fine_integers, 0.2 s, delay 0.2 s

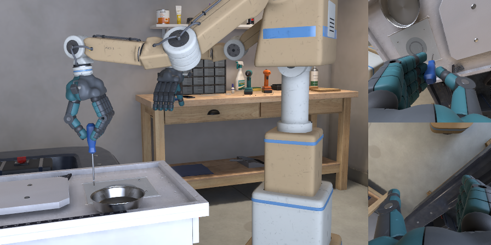R 661 -242 187, 0 0 -100, 0 100 0, 156, tips 0 -96 181, 43 93 184, 14 93 184, -14 93 184, -43 93 184. L 533 512 187, -7 -5 -100, 90 42 -8, 19, tips 0 28 180, 43 -17 183, 14 -17 183, -14 -17 183, -43 -17 183. Camera -326 1503 415, 46 -87 -16, -89 -47 -2
66133,-24203,18726,0,-31392,47,15640,0,-9582,18063,4273,9285,18368,1424,9285,18368,-1424,9285,18368,-4273,9285,18368,53282,51230,18685,-16722,-26228,1256,1936,0,2825,17983,4273,-1692,18268,1425,-1686,18265,-1424,-1701,18271,-4273,-1687,18266

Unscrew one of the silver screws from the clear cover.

66104,-24215,18732,3,-31385,53,15640,0,-9581,18064,4273,9284,18368,1425,9284,18368,-1424,9284,18368,-4273,9284,18368,53160,50755,18053,-6096,-30773,1368,453,0,857,17328,4273,-854,17997,1424,-426,17696,-1424,-601,17770,-4273,-889,18021
